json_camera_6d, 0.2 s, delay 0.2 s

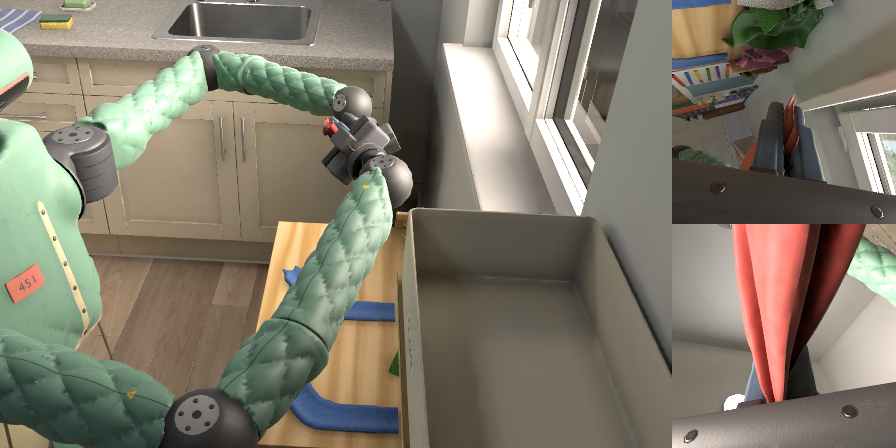R -5 -178 1267, -40 -54 74, -67 72 15, 4. L 107 -78 1404, 35 84 -41, 89 -44 -14, 4. Camera 933, 3 -83 -56
{"right": {"position": [-0.005, -0.178, 1.267], "rotation": [0.618, 0.437, 0.653, -0.674, 0.722, 0.154], "gripper": 0.004}, "left": {"position": [0.107, -0.078, 1.404], "rotation": [0.299, 0.318, 0.900, 0.887, -0.440, -0.139], "gripper": 0.004}}

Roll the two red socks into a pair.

{"right": {"position": [0.042, -0.191, 1.257], "rotation": [0.280, 0.678, 0.680, -0.891, 0.447, -0.079], "gripper": 0.003}, "left": {"position": [0.071, -0.048, 1.394], "rotation": [-0.141, 0.400, 0.906, 0.947, -0.210, 0.241], "gripper": 0.000}}
